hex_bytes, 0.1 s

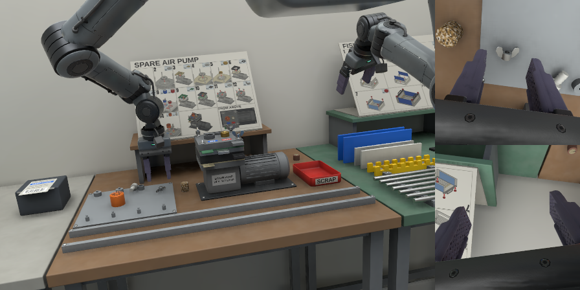R 428 133 1179, -3 79 61, -91 23 -34, 94. L -212 349 1063, -1 100 6, -99 0 -16, 49. Base. Camera 1268, -2 24 97, 100 9 0

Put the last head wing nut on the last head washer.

8008008008008008000008068027F88008008007B9800800800
